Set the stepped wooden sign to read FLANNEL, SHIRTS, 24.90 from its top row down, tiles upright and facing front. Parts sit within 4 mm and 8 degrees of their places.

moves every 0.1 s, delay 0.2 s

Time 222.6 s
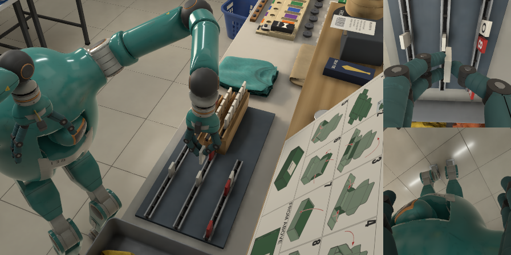C545 R408679419500600500421500439126t500425645i512574647m488574647e367634357 L509699433498600500592501462002t500511645i512491646m488491647e505638508

L523495547e498512540
L522499545e497513536
L520500539501500500500
L514502529501500501500
L509502518
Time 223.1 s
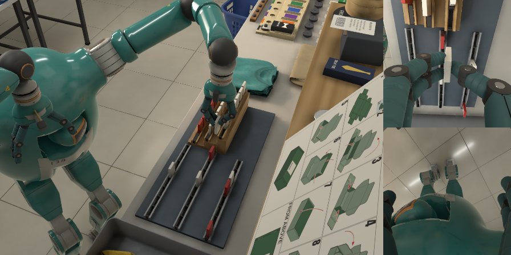C545 R408679419500600500421500439126t500425645i512574647m488574647e367634357 L521695458498600500592502462002t500511645i512491646m488491647e504643530

L504500508
hold
hold
hold
L500511499
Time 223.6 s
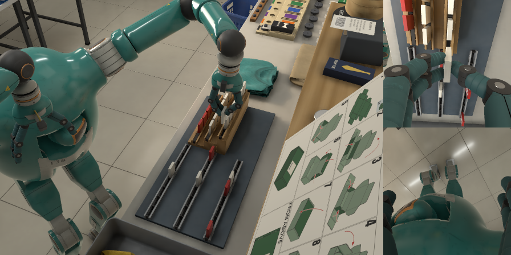C545 R408679419500600500421500439126t500425645i512574647m488574647e367634357 L525695467497600501592503462002t500511645i512491646m488491647e502646537

L500522499
L500527500
L500525500
L500520500
L500514500
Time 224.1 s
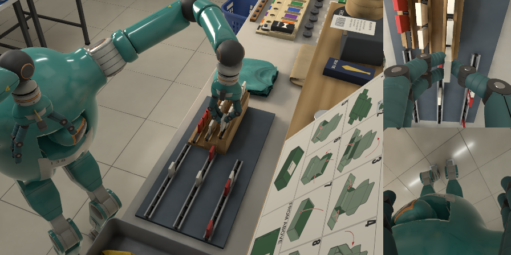C545 R408679419500600500421500439126t500425645i512574647m488574647e367633357 L525704467497600501592503462002t500511645i512491646m488491647e503648537

L500511500
L500509501
L500506500
hold
hold
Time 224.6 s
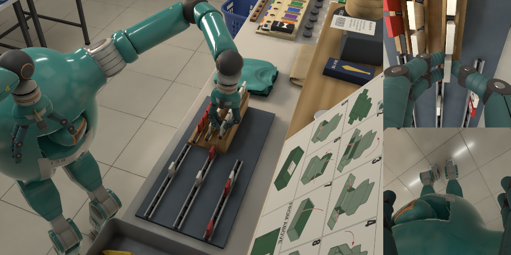C545 R408679419500600500421500439126t500425645i512574647m488574647e367633357 L525711467497600501592503462002t500511645i512491646m488491647e504649538

L500500500t500489495i500509496m500509496
Lt500496499i500503499m500503499
Lt500501500i500499500m500499500
L499499500t500502500i500498500m500498500
Lt500503500i500497500m500497500
L500497500t500504500i500496500m500496500
L500491500t500512500i500488500m500488500
L500484500500499500500t500519500i500480500m500480500
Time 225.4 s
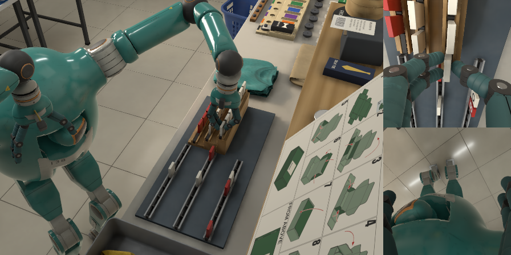C545 R408679419500600500421500439126t500425645i512574647m488574647e367634357 L525710467497600501592503462009t500514645i512488647m488488647e504649538

L499473502500494500500t500525500i500475500m500475500
L497465507500488500500t500527500i500472500m500472500e494492505
L492466518500485499500t500528500i500472500m500472500
L487474530500485499500t500527500i500473500m500473500
L483484542500485500500t500524500i500473499m500473499
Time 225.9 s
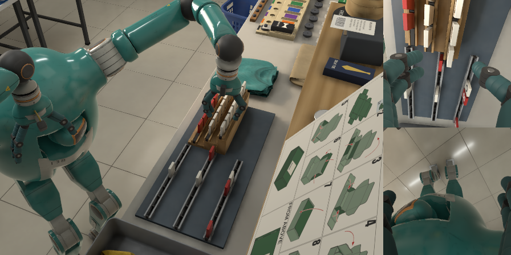C545 R408679418500600500421500439126t500425645i512574647m488574647e368634357 L524697469498600500596502473070t500545646i512458647m488458647e502647539

L480491548500485500500
L479494550500485500500e480526539
L478495550500485500500t500505499e475523539
L478496551501485501500t500502499e470518538
L479497551501485501500t500501500e464512536
